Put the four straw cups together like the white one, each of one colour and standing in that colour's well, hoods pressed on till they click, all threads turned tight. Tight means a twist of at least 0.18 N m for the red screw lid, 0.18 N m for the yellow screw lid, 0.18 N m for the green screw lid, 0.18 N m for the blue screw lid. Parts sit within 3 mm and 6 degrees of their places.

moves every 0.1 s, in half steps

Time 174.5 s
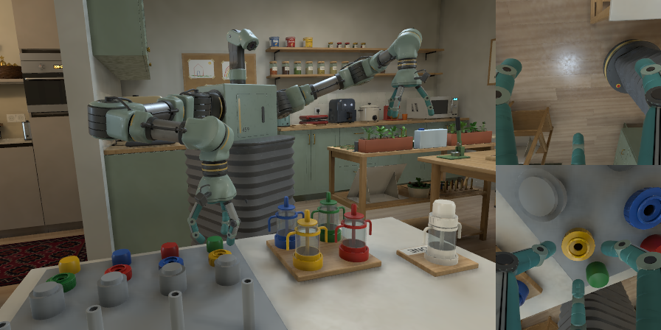C510 R479574436500600500429500570064t500460647i535520646m466520647e413503456 L639509545500600500427500431142t500582647i571459647m429459647e619467611

hold
R499496503
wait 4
R501496502
hold
hold
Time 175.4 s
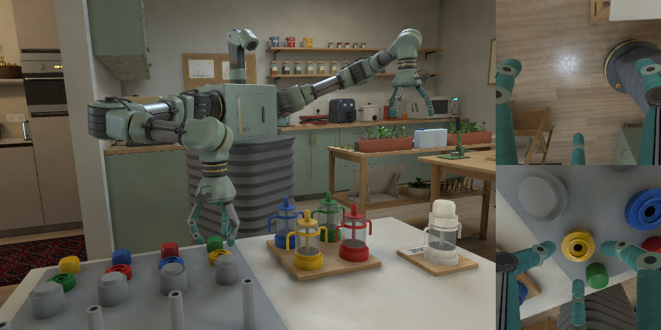C510 R480574436500600500428501570064t500460647i535520646m466520647e413503456 L639509545500600500427500431142t500582647i571459647m429459647e619467611

R502516503
R500536504
R500552504
R499550503
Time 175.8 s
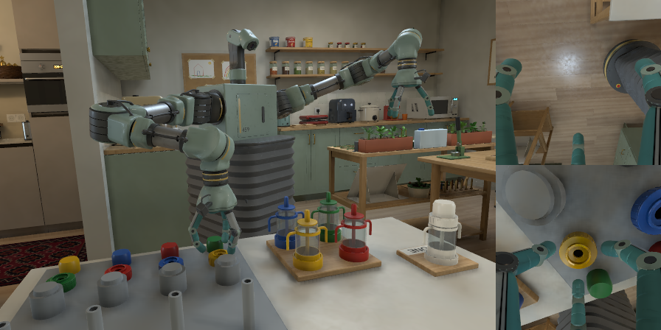C510 R480581436500600500428500570064t500460647i535520646m466520647e413505456 L639509545500600500427500431142t500582647i571459647m429459647e619467611

R501542502500500500500
R499530503
R498516501
hold
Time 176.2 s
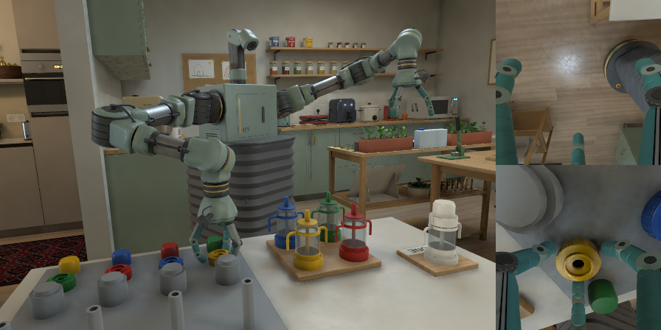C510 R480586436500600500428500570064t500460647i535520646m466520647e415507456 L639509545500600500427500431142t500582647i571459647m429459647e619467611

hold
hold
Rt500504500i497498500m504498500
Rt500512500i490494500m510494500
Ri490494500
